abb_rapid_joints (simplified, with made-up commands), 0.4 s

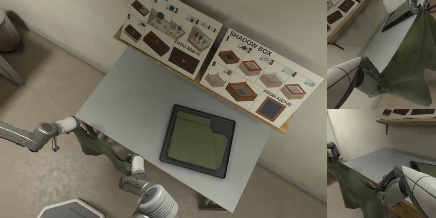R joints 96 40 -140 110 146 32 9, 582 -129 873, -13 49 -86, 97 25 0, 0, tips 18 48 131, 26 61 135, 6 59 135, -11 54 131. L joints 58 59 -96 116 13 -52 76, 587 200 873, 7 16 -98, -90 43 0, 0, tips 18 -46 132, 18 -60 135, 6 -59 134, -11 -54 131. Torso joints 811. Base. Camera 421 -308 2322, 33 10 -94, 49 -87 8
T_ROB_R: MoveAbsJ [95.5,40.0,-140.5,110.1,146.0,32.1,8.8], v10, fine, tool0;
T_ROB_R: g_MoveTo 0.0;
T_ROB_R: Set_thumb [18.3,47.6,131.1];
T_ROB_R: Set_index [25.9,60.5,135.1];
T_ROB_R: Set_middle [6.0,59.4,134.8];
T_ROB_R: Set_ring [-11.0,54.4,131.5];
T_ROB_L: MoveAbsJ [57.5,59.2,-96.3,116.0,13.1,-52.2,75.9], v10, fine, tool0;
T_ROB_L: g_MoveTo 0.0;
T_ROB_L: Set_thumb [18.0,-46.1,132.4];
T_ROB_L: Set_index [18.1,-60.1,135.3];
T_ROB_L: Set_middle [6.5,-58.9,134.3];
T_ROB_L: Set_ring [-10.8,-54.3,131.3];
Set_torso [811.3];
Set_base [0.0,0.0,0.0];

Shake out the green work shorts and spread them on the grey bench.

T_ROB_R: MoveAbsJ [95.6,40.0,-140.5,110.1,146.1,32.1,8.7], v10, fine, tool0;
T_ROB_R: Set_thumb [20.3,69.1,120.9];
T_ROB_R: Set_index [21.9,43.2,127.5];
T_ROB_R: Set_middle [5.8,51.0,130.6];
T_ROB_R: Set_ring [-11.0,55.2,131.4];
T_ROB_L: MoveAbsJ [57.6,59.2,-96.3,116.1,13.1,-52.2,75.9], v10, fine, tool0;
T_ROB_L: Set_thumb [21.0,-71.0,120.3];
T_ROB_L: Set_index [21.1,-41.1,127.5];
T_ROB_L: Set_middle [6.0,-51.5,131.0];
T_ROB_L: Set_ring [-10.9,-55.1,131.3];
Set_base [-0.2,0.0,0.0];
